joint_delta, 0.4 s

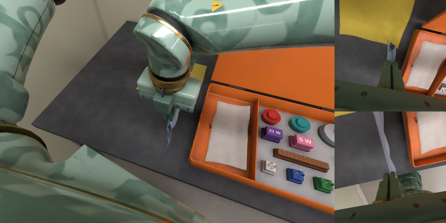R joints 119 -11 -101 97 -98 88 -110, 323 124 188, 1 0 -100, 15 -99 0, 2. L joints 110 34 -101 96 131 -103 102, 509 154 185, -2 0 -100, 15 -99 0, 2. Torso joints 292. Base. Head 29 57. Camera 147 33 513, 47 26 -84, 48 -88 0

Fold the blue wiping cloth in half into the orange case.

R500496500496501501499498 L499504501502497502499498 B527425500 E500500
